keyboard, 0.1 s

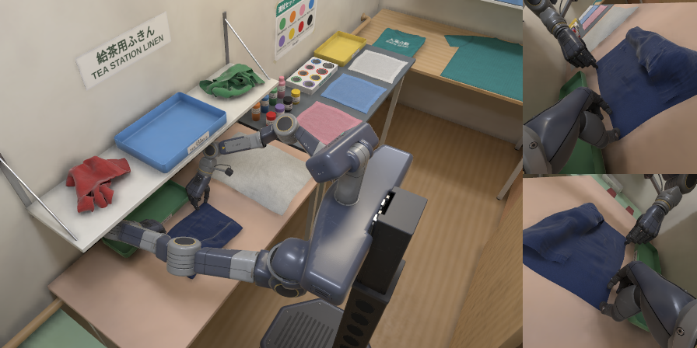R -238 1258 1043, 0 100 0, -60 0 -80, 17, tips 15 24 124, 15 69 126, 7 43 74, -10 40 66, -21 39 60. L -383 1258 854, 0 100 1, -58 0 -82, 18, tips 15 -24 124, 15 -70 125, 7 -44 74, -10 -40 66, -22 -39 59. Base. Camera 1279, 0 72 69, 100 0 0

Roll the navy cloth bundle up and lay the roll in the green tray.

R> f1 L> f2
